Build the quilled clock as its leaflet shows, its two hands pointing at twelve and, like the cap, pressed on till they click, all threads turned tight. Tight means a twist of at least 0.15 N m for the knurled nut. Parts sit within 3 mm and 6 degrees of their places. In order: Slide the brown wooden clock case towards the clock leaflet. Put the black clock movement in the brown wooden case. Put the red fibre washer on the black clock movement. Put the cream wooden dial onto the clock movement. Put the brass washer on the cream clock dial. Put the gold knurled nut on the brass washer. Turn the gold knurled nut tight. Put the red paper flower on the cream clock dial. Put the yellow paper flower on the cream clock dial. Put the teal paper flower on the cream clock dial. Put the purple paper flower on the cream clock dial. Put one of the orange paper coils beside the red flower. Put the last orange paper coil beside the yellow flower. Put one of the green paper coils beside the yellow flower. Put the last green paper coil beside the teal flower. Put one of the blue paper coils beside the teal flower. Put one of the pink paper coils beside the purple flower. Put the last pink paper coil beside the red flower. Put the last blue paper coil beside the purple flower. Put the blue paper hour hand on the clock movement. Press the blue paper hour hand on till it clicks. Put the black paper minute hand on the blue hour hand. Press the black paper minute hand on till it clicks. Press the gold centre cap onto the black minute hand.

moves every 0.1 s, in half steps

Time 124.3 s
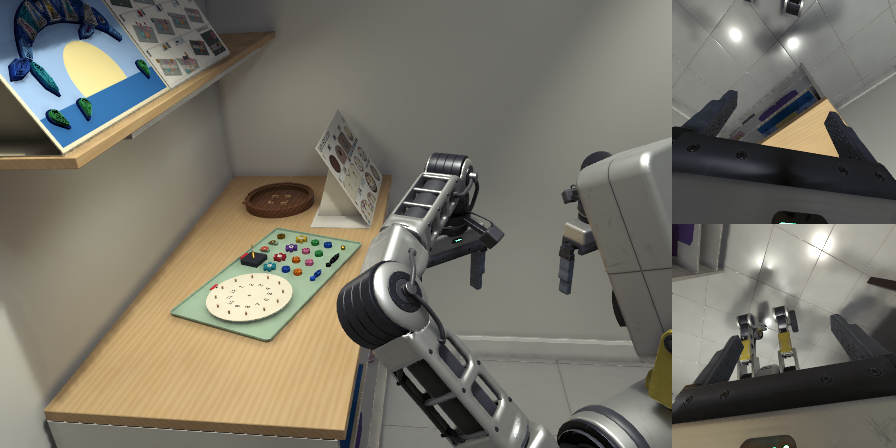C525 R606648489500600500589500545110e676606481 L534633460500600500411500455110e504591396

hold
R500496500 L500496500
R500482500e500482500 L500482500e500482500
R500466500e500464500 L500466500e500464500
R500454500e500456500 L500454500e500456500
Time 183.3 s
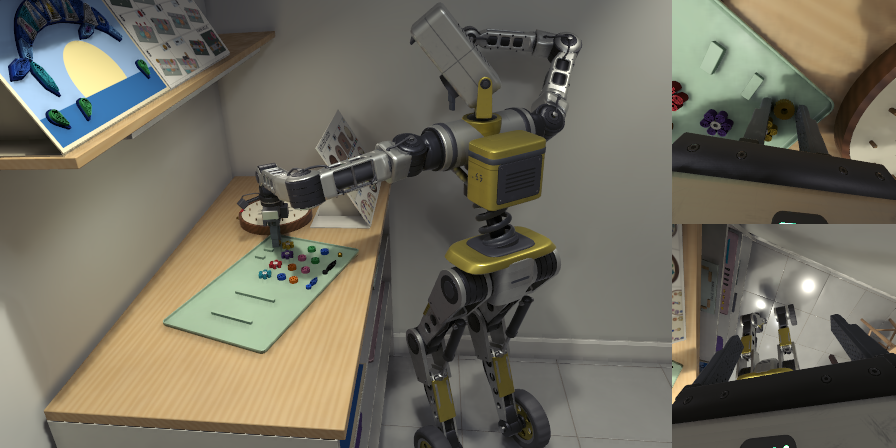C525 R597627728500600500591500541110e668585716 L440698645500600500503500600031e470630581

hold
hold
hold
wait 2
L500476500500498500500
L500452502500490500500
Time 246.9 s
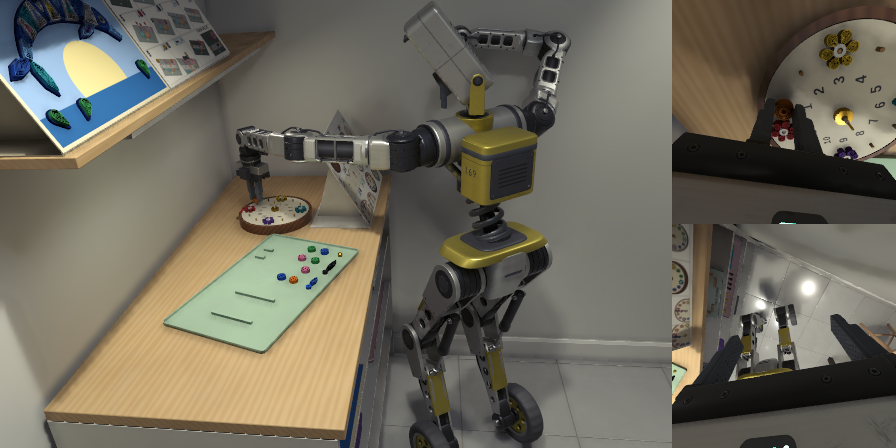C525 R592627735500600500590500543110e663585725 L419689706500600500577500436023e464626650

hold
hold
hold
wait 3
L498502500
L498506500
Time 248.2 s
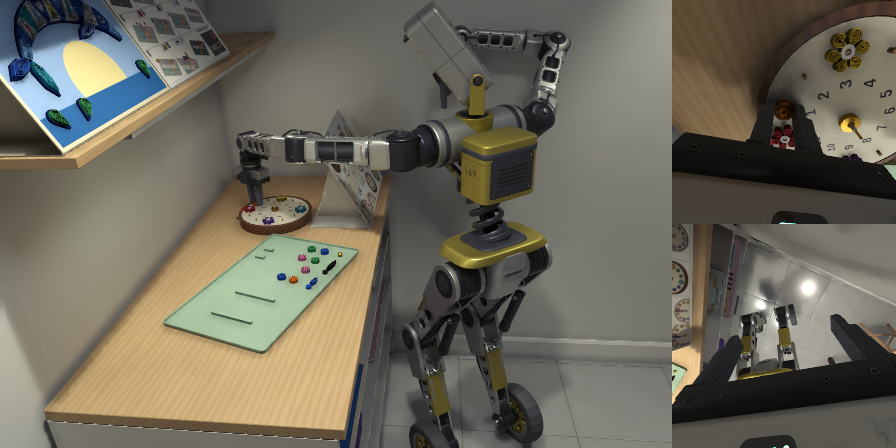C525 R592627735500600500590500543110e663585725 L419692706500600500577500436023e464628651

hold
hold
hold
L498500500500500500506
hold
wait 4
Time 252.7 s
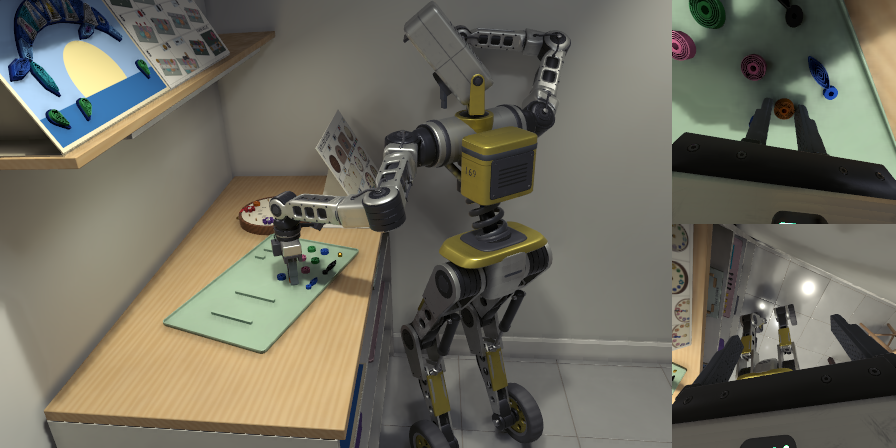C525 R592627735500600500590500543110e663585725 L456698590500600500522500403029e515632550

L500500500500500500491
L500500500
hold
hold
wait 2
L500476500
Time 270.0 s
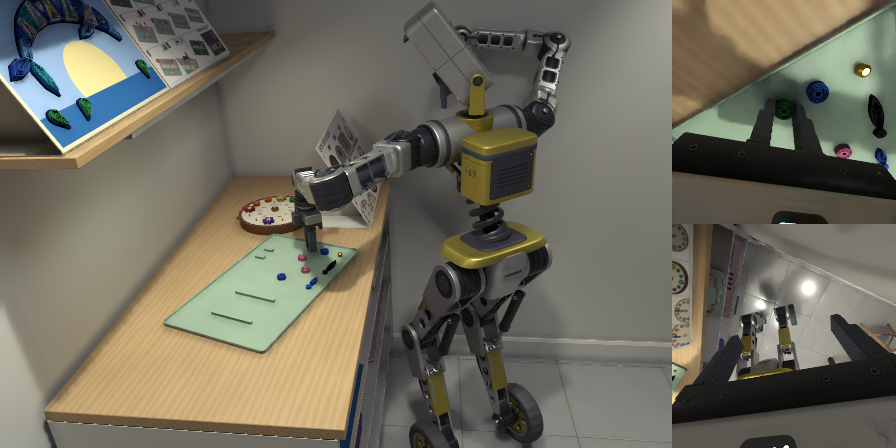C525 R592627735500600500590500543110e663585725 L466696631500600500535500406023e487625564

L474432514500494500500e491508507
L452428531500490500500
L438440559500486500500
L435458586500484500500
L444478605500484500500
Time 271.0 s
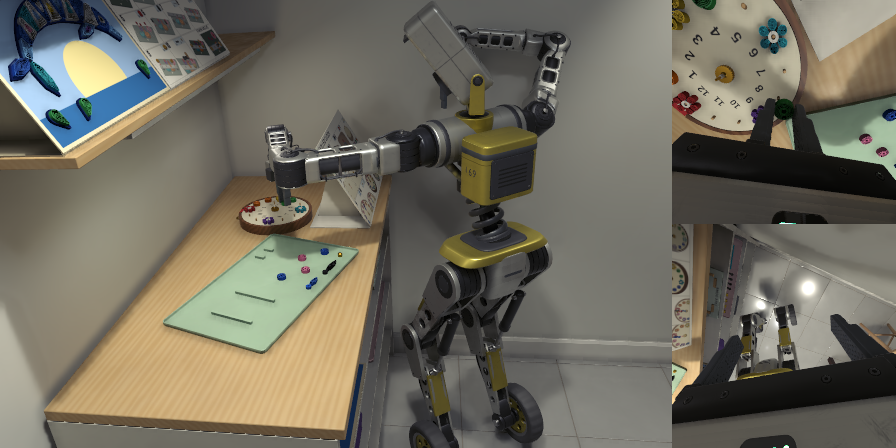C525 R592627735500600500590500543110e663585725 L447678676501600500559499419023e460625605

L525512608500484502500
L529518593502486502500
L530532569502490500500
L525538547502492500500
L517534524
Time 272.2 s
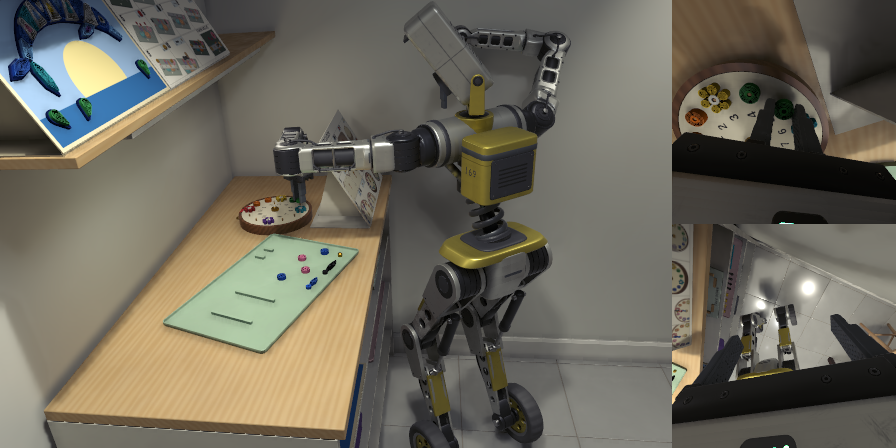C525 R592627735500600500590500543110e663585725 L455689700500600500568500427023e459626628

L500508502
L500510500
L500510500
L500514500
L500514500
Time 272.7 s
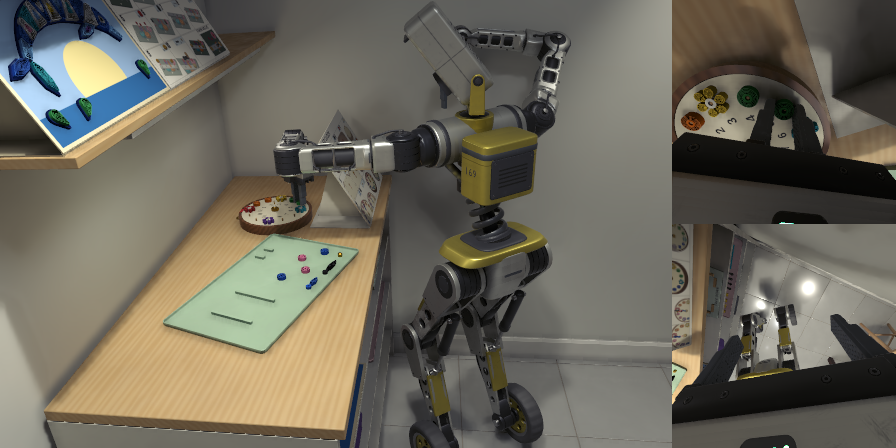C525 R592627735500600500590500543110e663585725 L455691700500600500568500427023e459627629

hold
hold
L500502500500500500506
hold
hold
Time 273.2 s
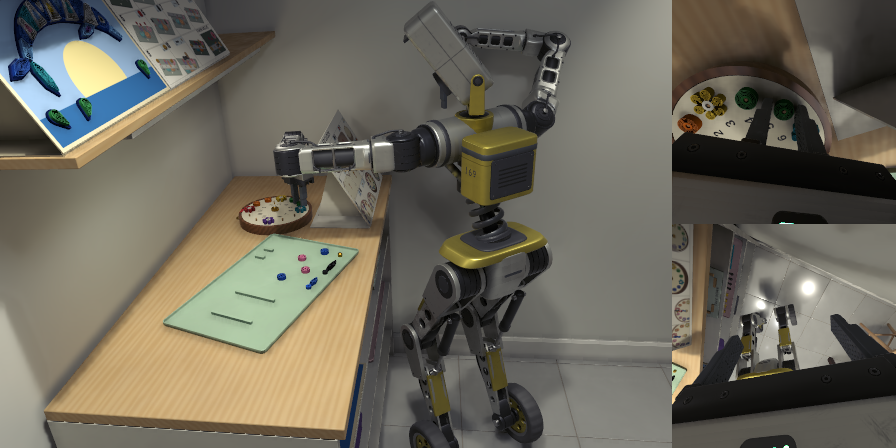C525 R592627735500600500590500543110e663585725 L455692700500600500568500427029e459628629

hold
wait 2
L500474500
L499450492
L497442464
L494448430
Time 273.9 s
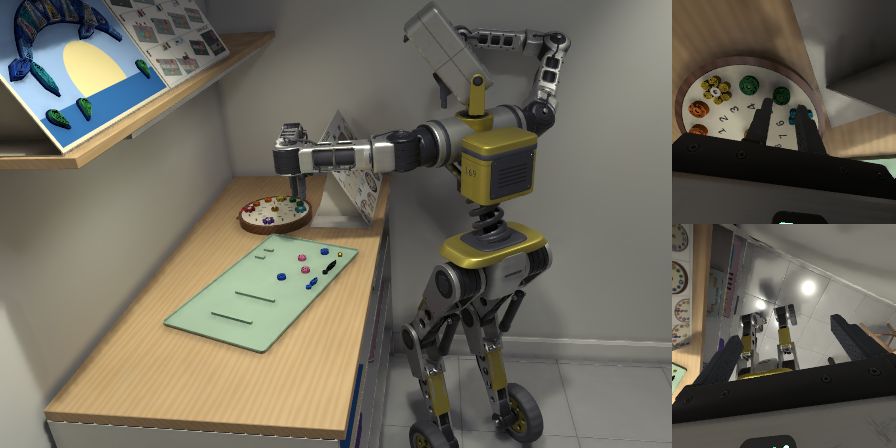C525 R592627735500600500590500543110e663585725 L455684697499600500568500427029e458625624

L490464402
L490482384
L491494376500500498500
L491500376
L491500376
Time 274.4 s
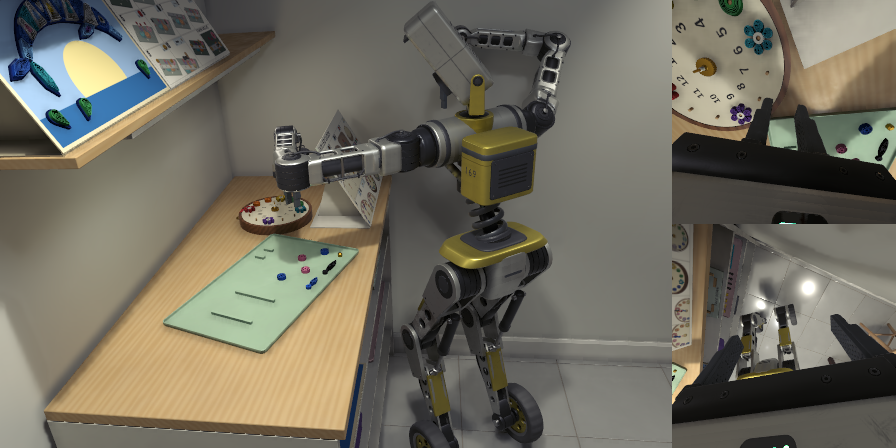C525 R592627735500600500590500543110e663585725 L453678666500600501568501427029e464625594

Re502500500 L491500376e556508393
L491500376e565512400
L491502376e572512409
L489502376
L489500378
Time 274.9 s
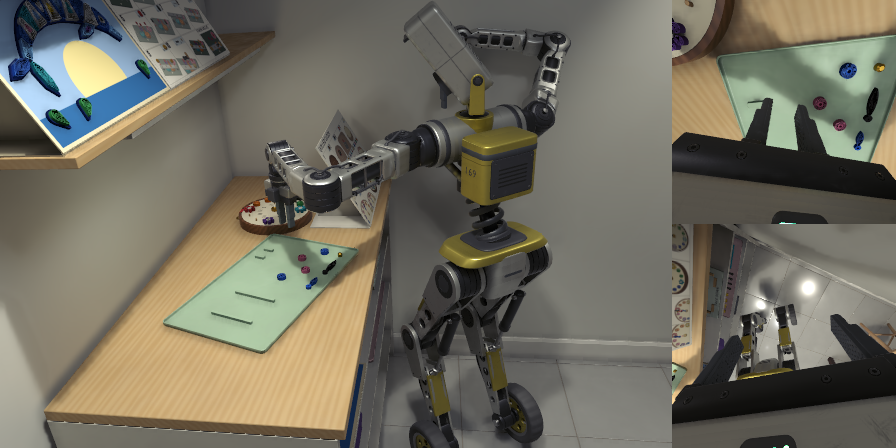C525 R592627735500600500590500543110e663585725 L450678631500600501568501427029e483627567

L491502378e580502438
L491506380e580508449
L491516392e567508462
L491530408e553504474
L495542434
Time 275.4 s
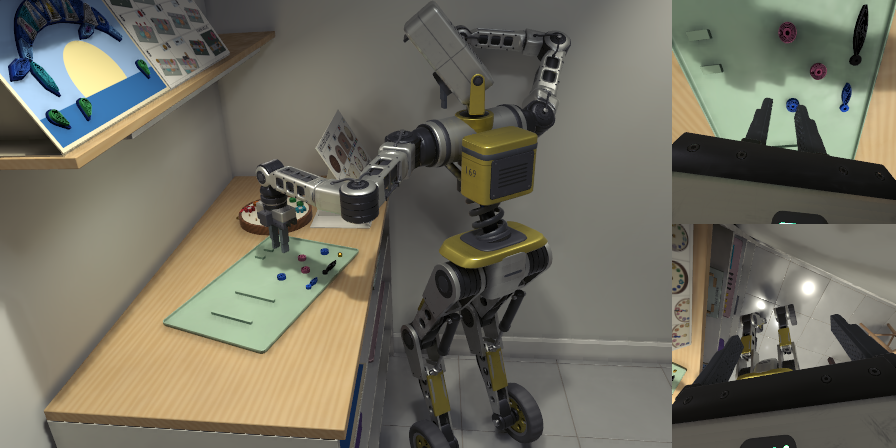C525 R592627735500600500590500543110e663585725 L448682601500600501568500427029e503629554

L496548458
L499542478
L499532490
L500518498
hold
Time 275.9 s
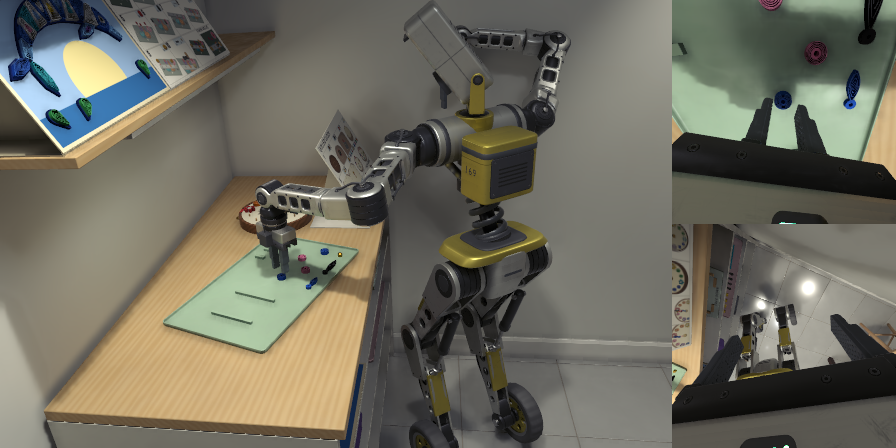C525 R592627735500600500590500543110e663585726 L448692594500600500568500427029e506629553

hold
hold
L500514500
L500528500e496512503
L498528500
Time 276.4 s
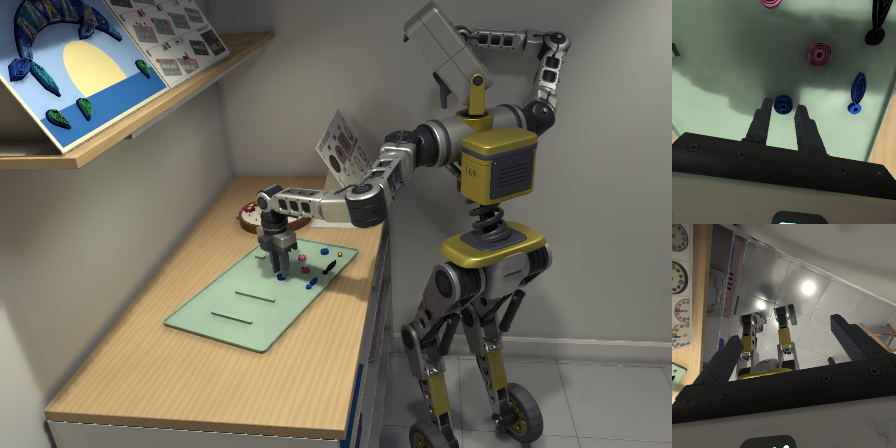C525 R592628735500600500590500543110e663585725 L448696594500600500568500427029e506630553

L500522500
L500512500
hold
hold
L500500500500500500492
hold
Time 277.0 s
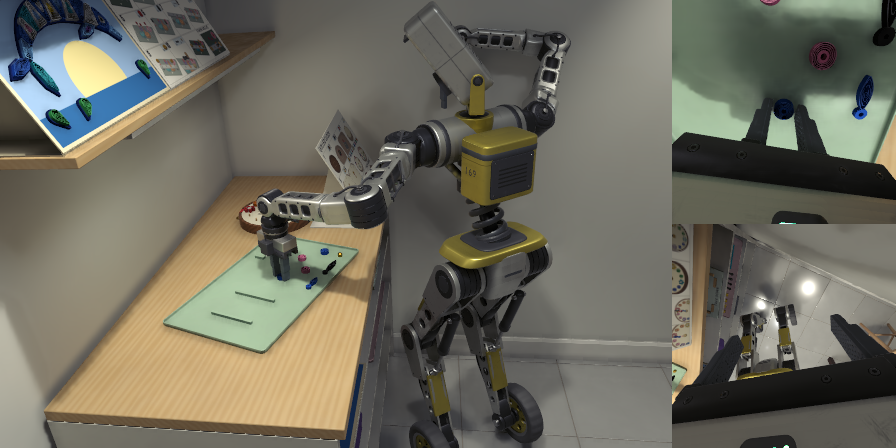C525 R592627735500600500590500543110e663585725 L447698594500600500568500427027e505631553

hold
hold
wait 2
L500476500
L501450504
L503432520e492490503
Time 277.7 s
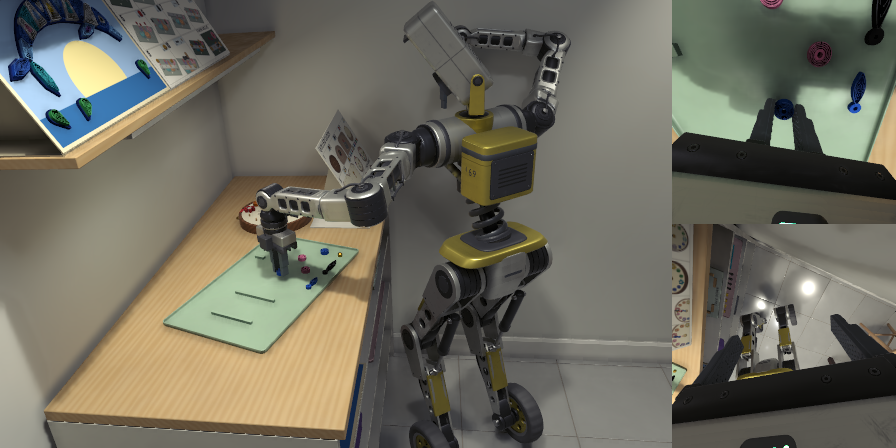C525 R592627735500600500590500543110e663585725 L447693595500600500568500427023e506629553

L502426540e479492509
L504438572e456490520
L506458600e438494531
L506478614e427496540
L506492618e420492551
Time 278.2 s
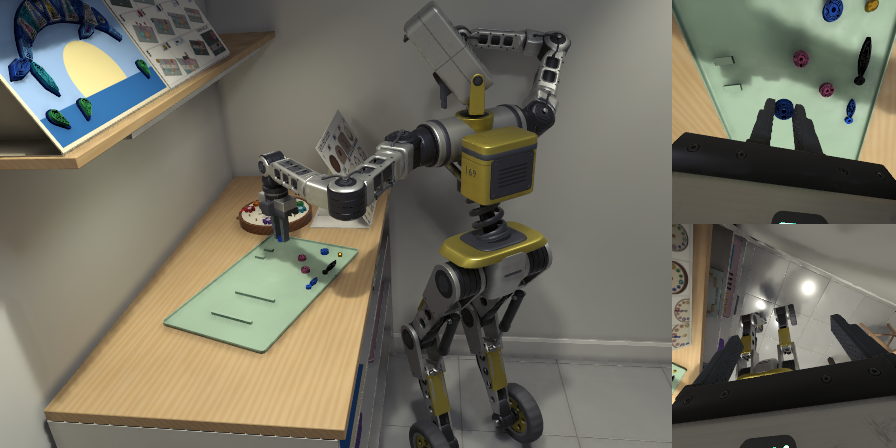C525 R592627735500600500590500543110e663585725 L449679616500600500568500427023e493628559

L506498618e418496566
L507500620
L507500620
L508502618
L506502616
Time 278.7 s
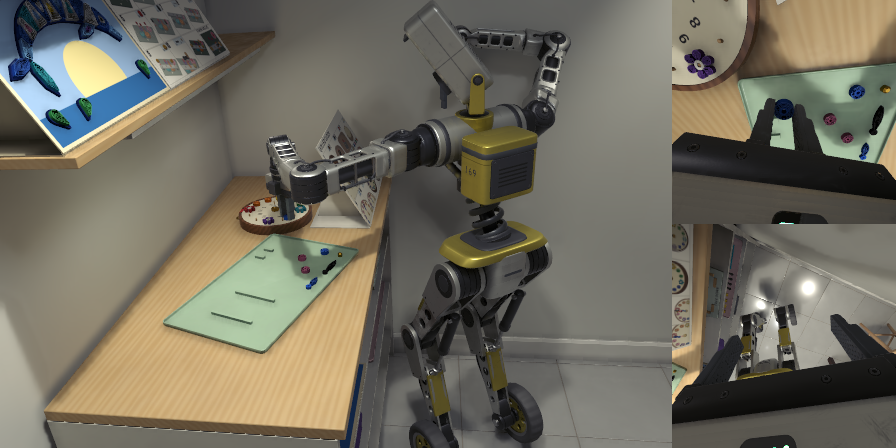C525 R592627735500600500590500543110e663585725 L450678649500600500569500427023e471625581

L506504614
L506510604
L506518588
L503528566
L502536546
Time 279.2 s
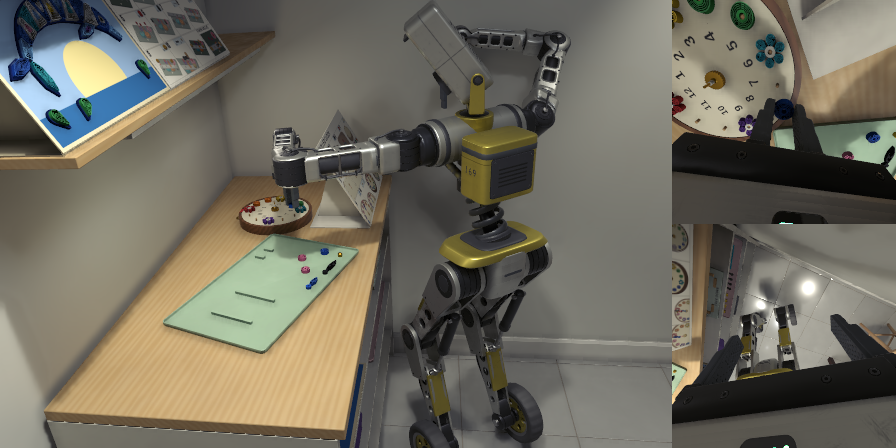C525 R592627735500600500590500543110e663585725 L452683676500600500569499427023e461625604

L501536522
L499528506
L500516500
hold
L500500500
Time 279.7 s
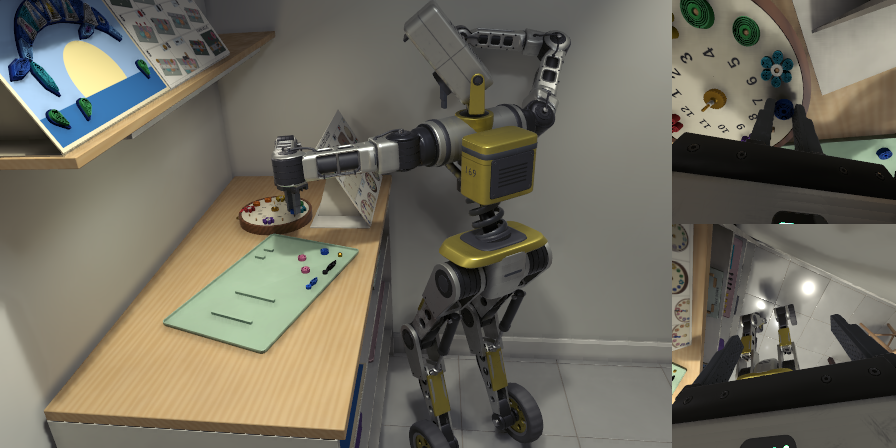C525 R592627735500600500590500543110e663585725 L452689679500600500568500427023e460626607

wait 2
L500500500
L500502500
L500508500
L500510500
L500512500
L500512500
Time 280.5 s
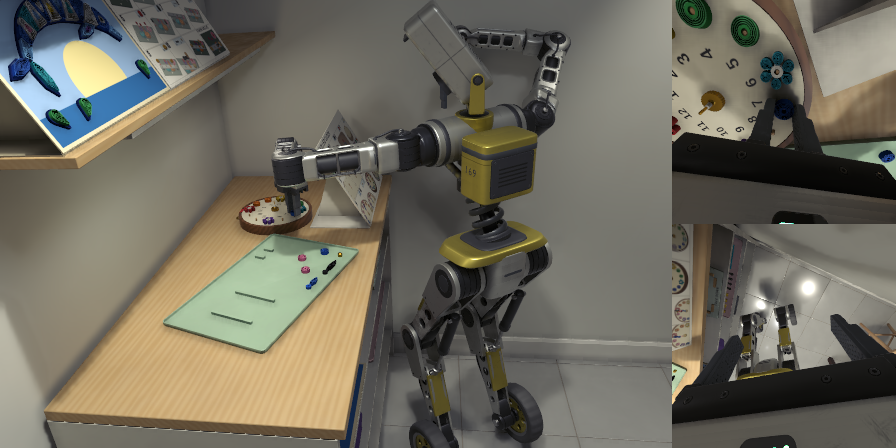C525 R592627735500600500590500543110e663585725 L452691679500600500568500427023e460626608

L500510500
hold
hold
L500500500500500500506
hold
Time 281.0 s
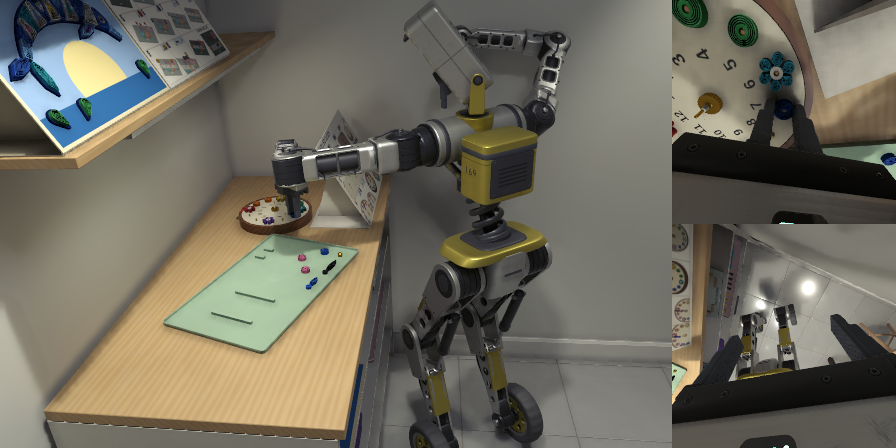C525 R592627735500600500590500543110e663585725 L452692679500600500568500427029e460626608

hold
hold
L500476498
L499452492500502500500
L497442464500508500500
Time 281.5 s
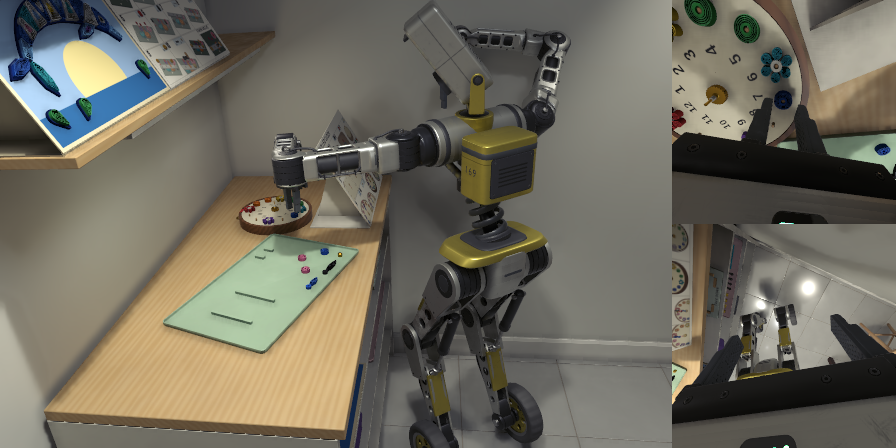C525 R592627735500600500590500543110e663585725 L452685677500600500567500426029e460625606

L494446430500512500500
L496464400500514500500
L500484383498514500500e546506395
Re498506500 L503494378498516500500e558512393
L509498378500516498500e570510395
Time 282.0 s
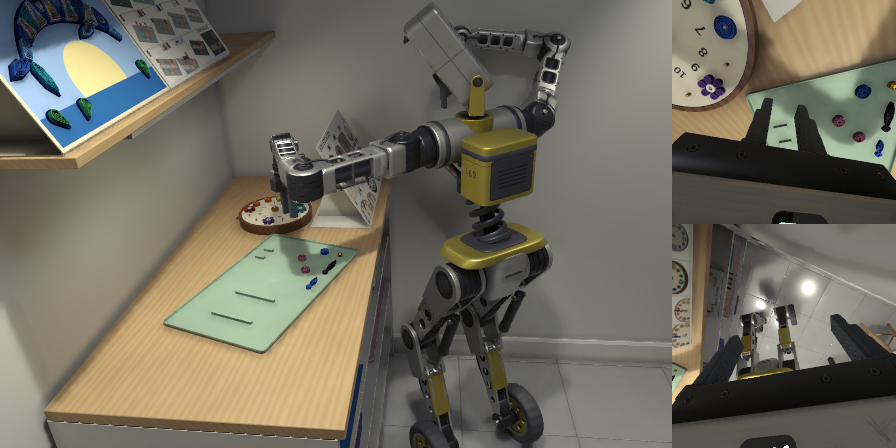C525 R592627735500600500590500543110e663586725 L452678648499600500556501417029e471626581

L515500377500516498500e580508404
L519502376498516500500e592510406
L522504380498516500500e598506418
Re499496496 L526506383500514498500e604506431
L528516395500514498500e601506444
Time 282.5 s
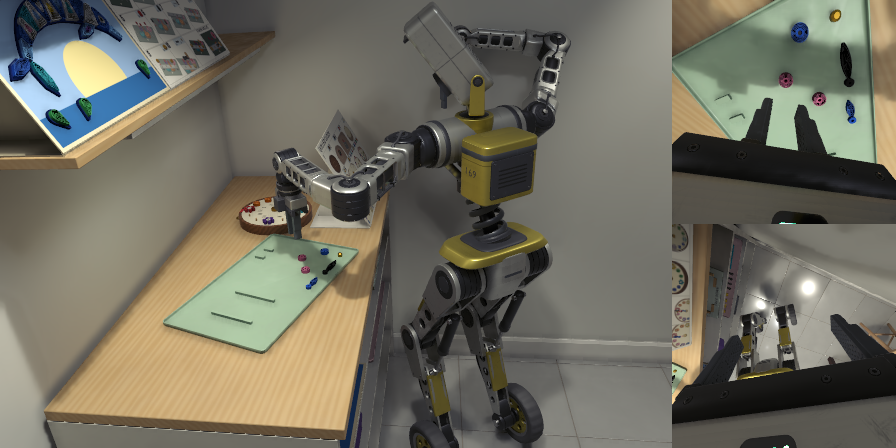C525 R592627735500600500591500543110e663585725 L458679614500600501544501410029e497628557

L526530412498512500500e586504462
L522542438498510500500e565508475
L517548461500508500500
L509542481500506500500
L507532491498504500500
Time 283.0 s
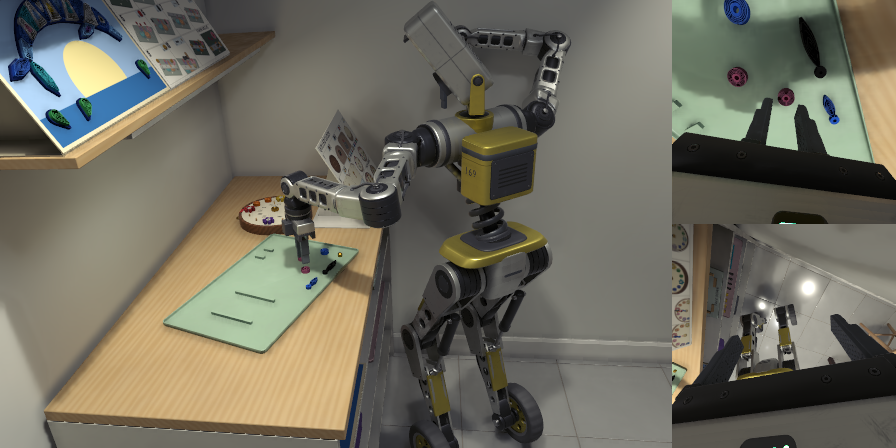C525 R592627735500600500590500543110e663585725 L463691602500600500536500407029e513630550

L504516497
hold
L500500500
hold
L500502500
L500514500
L500528500e492494503
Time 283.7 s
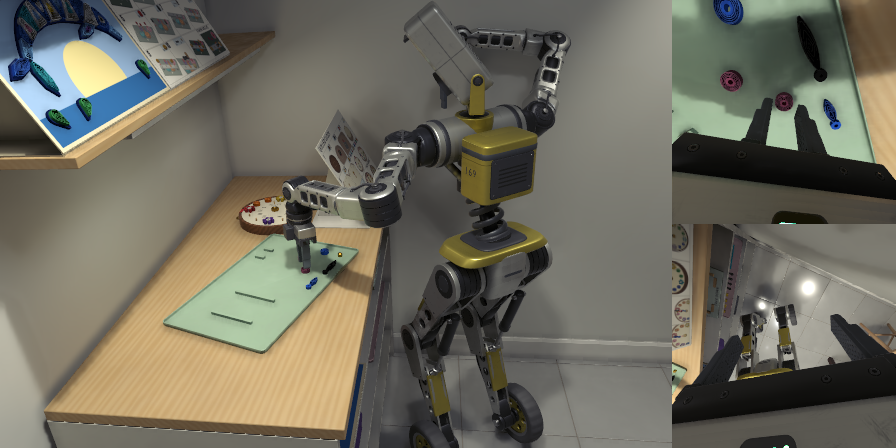C525 R592627735500600500590500543110e663585725 L463694602500600500536500407029e513630550

L500530500e492484501
L500522498e494486501
L500512500e496492501
Le498496500
hold
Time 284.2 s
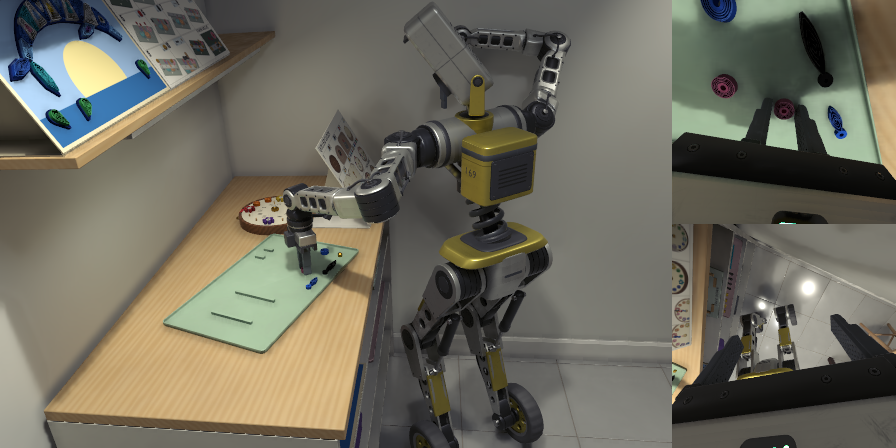C525 R592627735500600500590500543110e663585725 L463698602500600500536500407029e512627551

L500498500500502500491
hold
hold
hold
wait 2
L500478500
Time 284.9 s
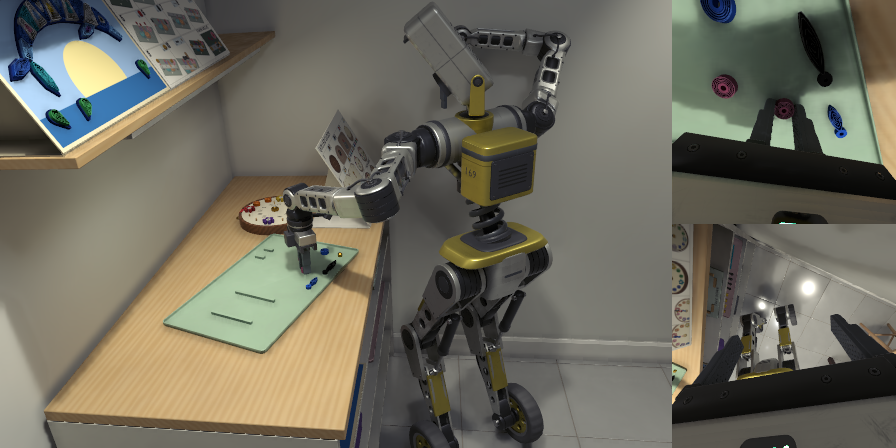C525 R592627735500600500590500543110e663585725 L463698602500600500535500406023e512627551

L498452502e504494499
L492432517e490490501
L481424535500502500500e463490511
L464436564500504498500e427494526
Re500498498 L450458590500506498500e397496547
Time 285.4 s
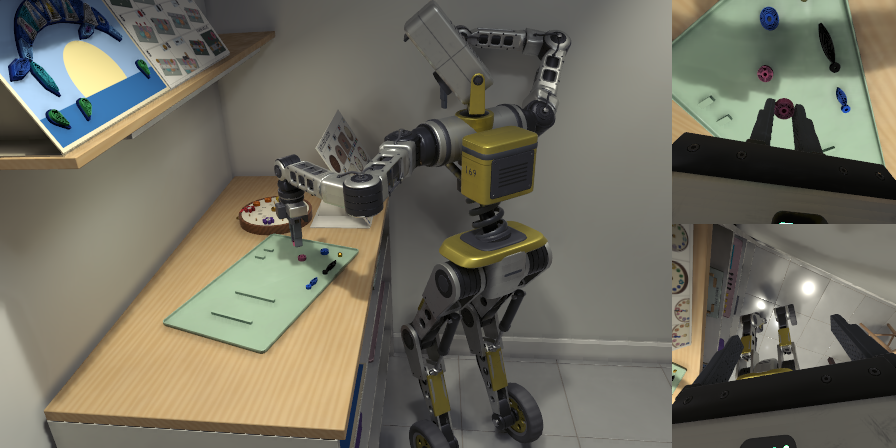C525 R592627735500600500590500543110e663584725 L457680612500600500533500406023e504624553

L444480603500506500500e389496562
L442492605500504500500e395502571
L442496605500504500500
L442500605500504500500
L442502605502504502500
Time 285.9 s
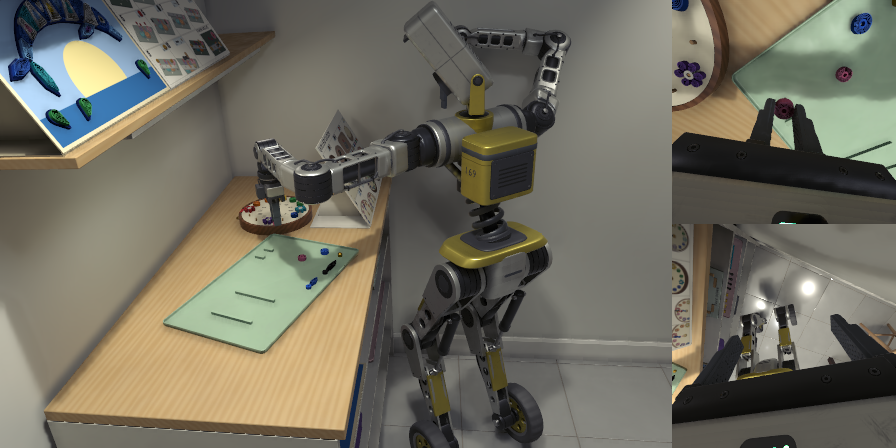C525 R592627735500600500590500543110e663584725 L441678641501600499529499404023e476624574

L442502603502506502500
L442502603
L441504601500504502500
L446510592500504502500
L454518579500504502500
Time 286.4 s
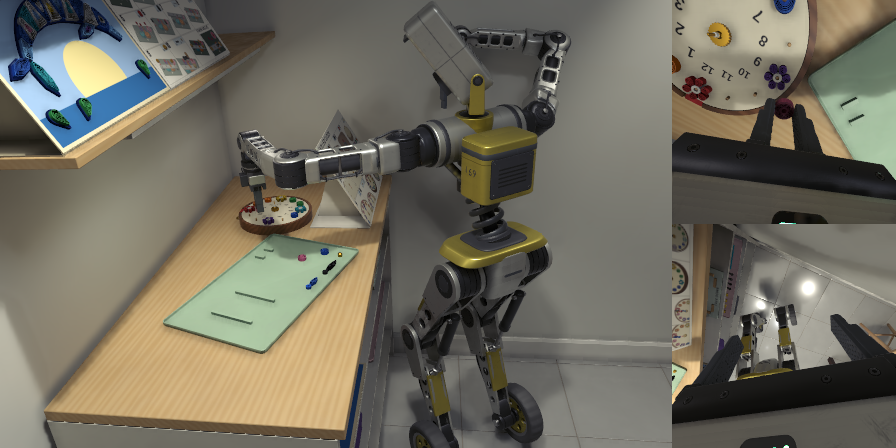C525 R592627735500600500590500543110e663584725 L426680668501600500525499403023e461625602

L466530557500504502500
L475538538
L484536518500502502500
L493528505
L498516500
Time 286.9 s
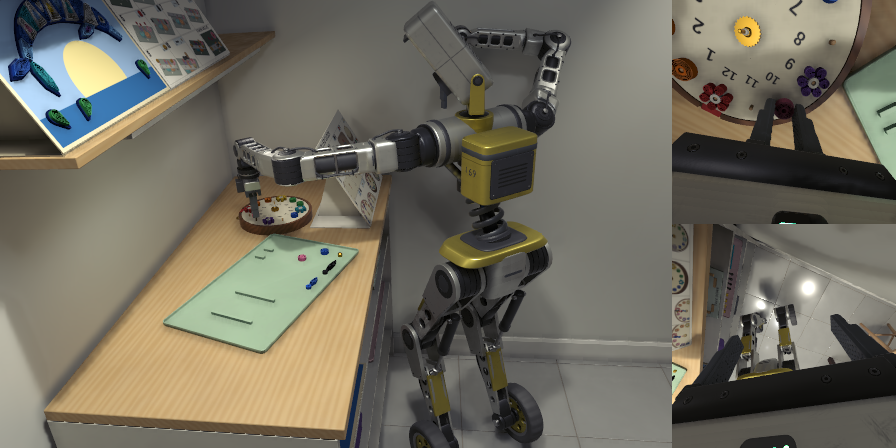C525 R592627735500600500590500543110e663584725 L421688675500600500523499403023e459628614

hold
hold
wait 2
L500502500
L500504500
L500506500
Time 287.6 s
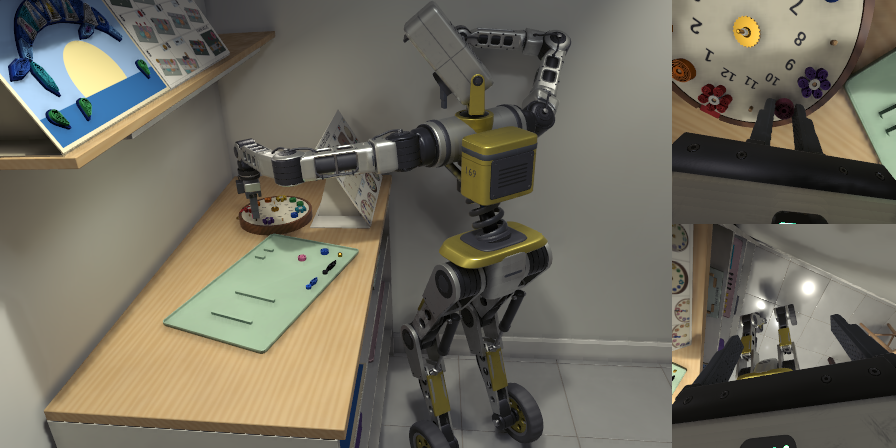C525 R592627735500600500590500543110e663584725 L422689675500600500523500403023e459628614

L500510500e500492498
L500512500e502494498
L500510500
L500510500
hold
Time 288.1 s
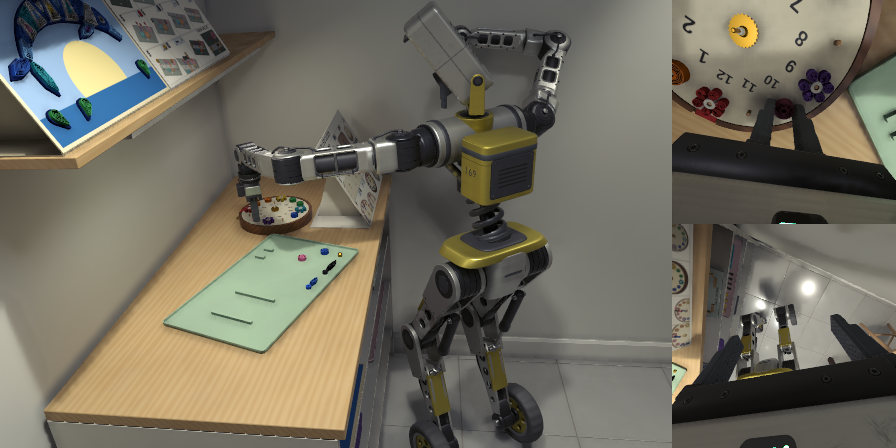C525 R592627735500600500590500543110e663584725 L422692675500600500523500403023e459628615

hold
L500500498500500500506
hold
L500500500
hold
hold
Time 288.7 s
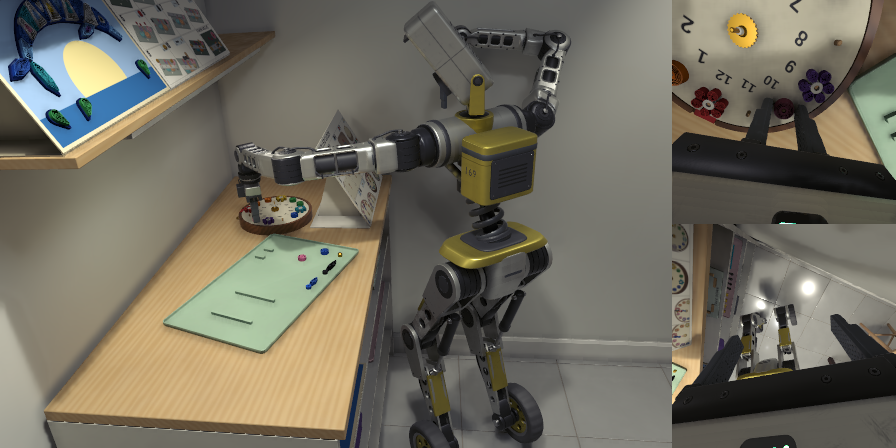C525 R592627735500600500590500543110e663584725 L422692675500600500523500403029e459628614

hold
L500474500
L505450493
L523442464500496500500
L544448435500494500500
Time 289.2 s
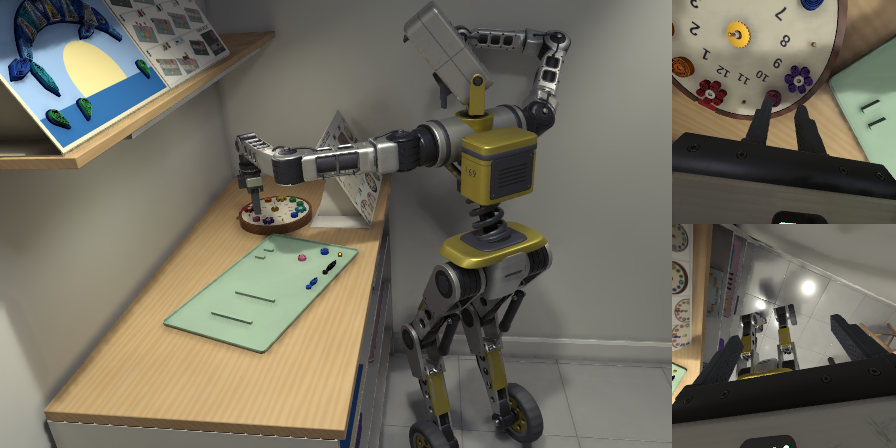C525 R592627735500600500590500543110e663584725 L425682670500600500525500403029e459626609

L558466411500494500500
L567484398500494500500
L572496393500494498500
L574500393500494498500e561498389
L572502393500494498500e574500395
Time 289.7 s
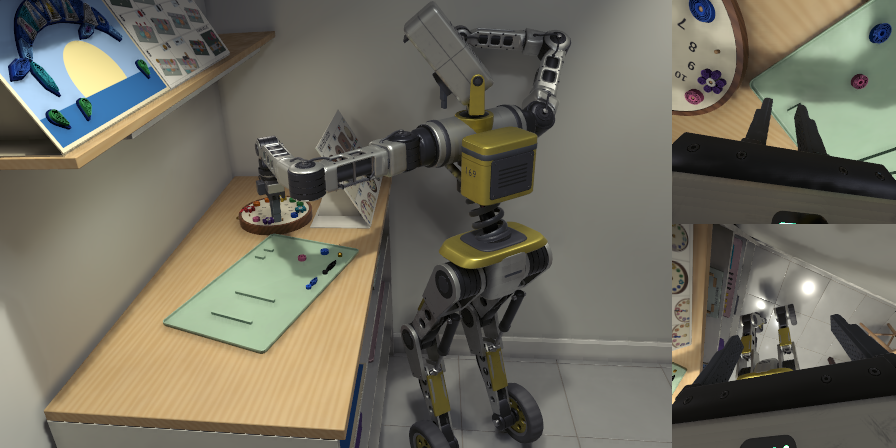C525 R592627735500600500590500543110e663585725 L444678642499600500530501405029e472624579

L572506395500494498500e584500404
L567518404500494498500e585498417
L557530417500496498500e581500432
L542542440500496498500
L527548460498496498500
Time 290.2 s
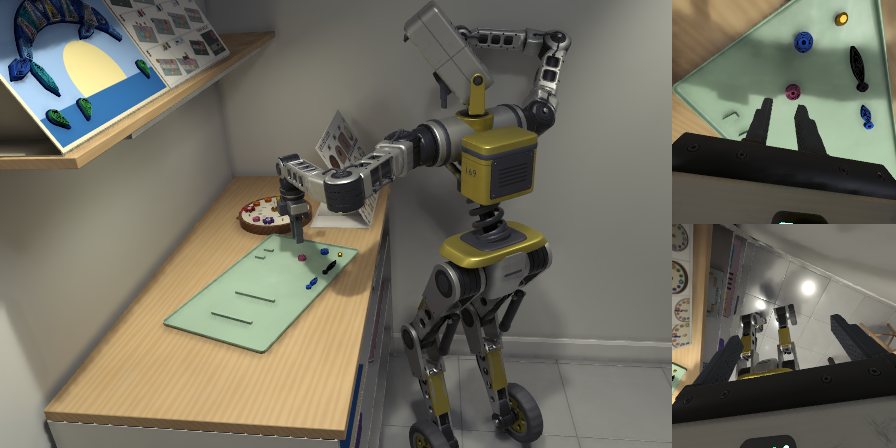C525 R592627735500600500590500543110e663584725 L459686621500600501535501406029e494624559

L513544478
L505534491500498500500
L502518498
hold
L500500500
hold
L500502500
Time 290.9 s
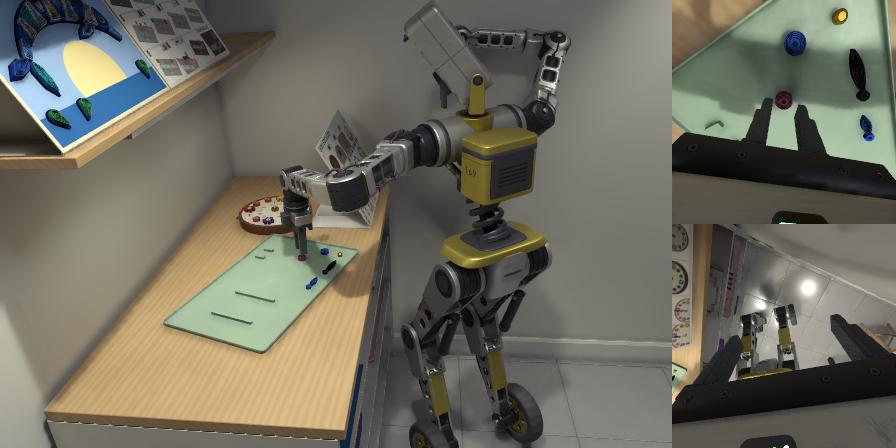C525 R592627735500600500590500543110e663584725 L460692619500600500536500407029e496623557

L500516500
L500528500
L500528500e494510503
L500522500
L500512500
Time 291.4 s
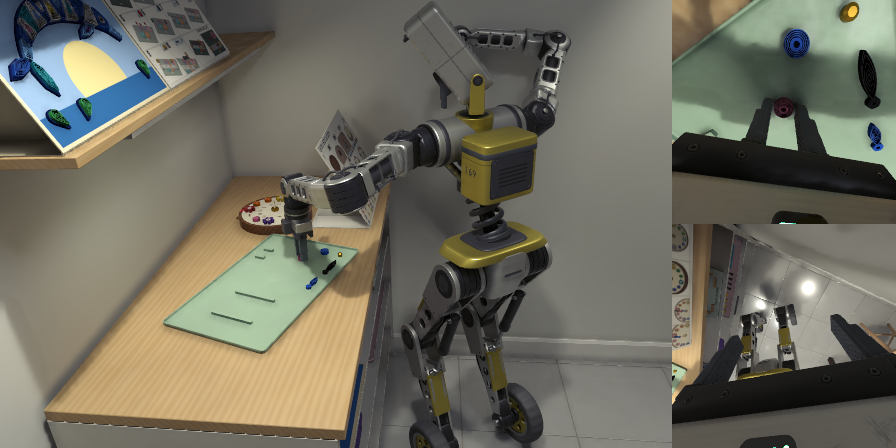C525 R592627735500600500590500543110e663584725 L460698619500600500536500407029e495624558

hold
hold
L500500500500500500491
hold
hold
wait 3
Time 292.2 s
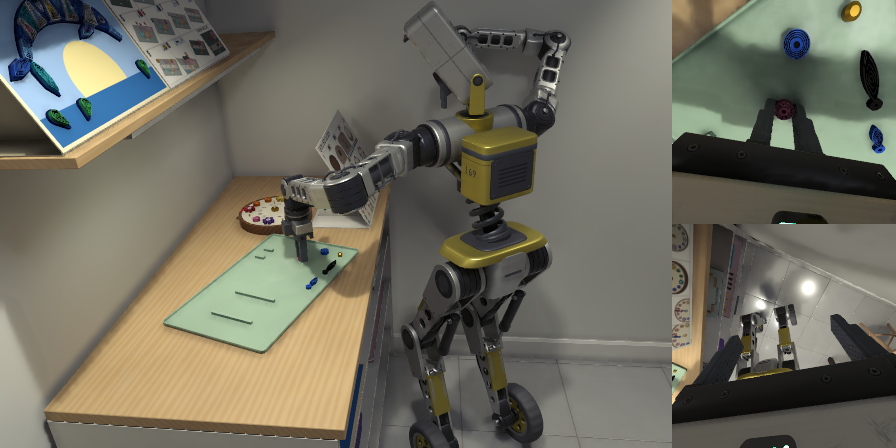C525 R592627735500600500590500543110e663584725 L460698619500600500536500407023e495624558

L498474500
L497446505500496500500
L487428520500490500500
L472422542500484500500e463502525
L451440571500482498500e427510553
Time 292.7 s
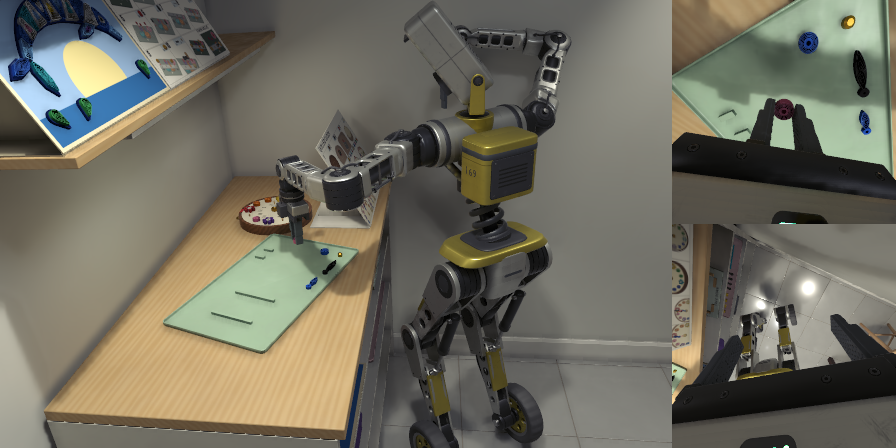C525 R592627735500600500590500543110e663584725 L457684623499600500542500409023e492623560

L436462594500480498500e406508578
L430482605500478500500e406504594
L430496607500478502500
L428500607500480502500
L426502607500480500500
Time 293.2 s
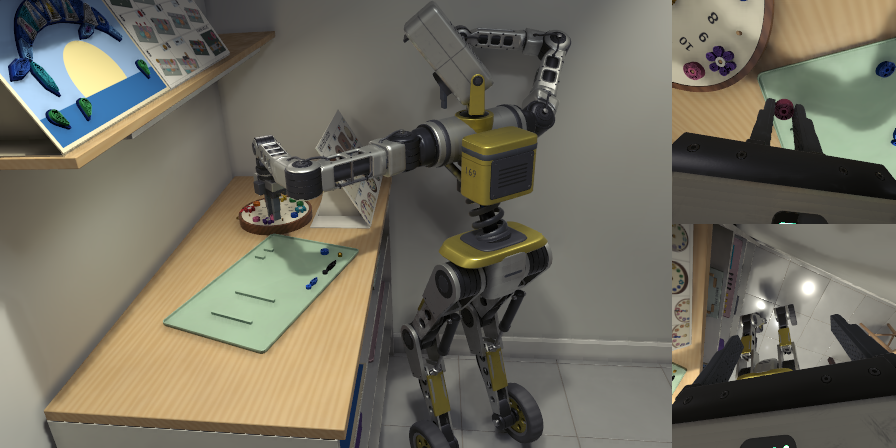C525 R592627735500600500590500543110e663584725 L438678651500600500559500419023e468624585

L426502607500478502500
L430504605500478502500
L435510596500482502500
L441518585500484502500
L453528565500486502500
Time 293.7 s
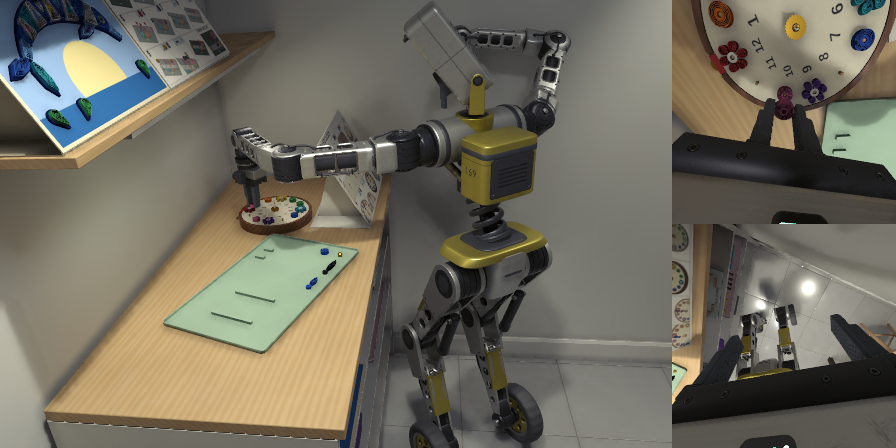C525 R592627735500600500590500543110e663584725 L420680678501600500573499432023e458626618

L466538545501488504500
L479538523501492504500
L491534507500496502500
L496520501
hold
